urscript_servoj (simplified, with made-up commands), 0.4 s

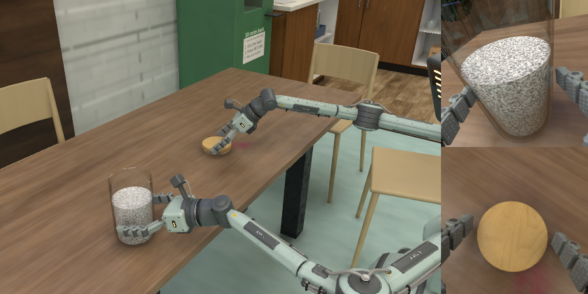R joints 87 7 -71 51 -119 61 20, 847 32 21, 64 27 -72, 40 -92 1, 116. L joints 84 73 -86 91 22 -37 -108, 757 523 59, 93 27 -26, 28 -96 0, 116. Torso joints 134. Camera 114 1102 685, 49 -74 -46, -83 -56 1
right: servoj([1.5134, 0.1271, -1.2332, 0.8883, -2.0818, 1.0593, 0.3505])
right: rq_move(0)
left: servoj([1.4681, 1.2688, -1.4971, 1.5893, 0.3756, -0.6442, -1.8895])
left: rq_move(0)
set_torso([0.134])

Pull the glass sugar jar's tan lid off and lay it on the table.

right: servoj([1.5344, 0.1379, -1.2259, 0.9104, -2.0729, 1.0877, 0.3568])
left: servoj([1.4716, 1.3129, -1.4889, 1.6657, 0.3791, -0.6796, -1.8875])
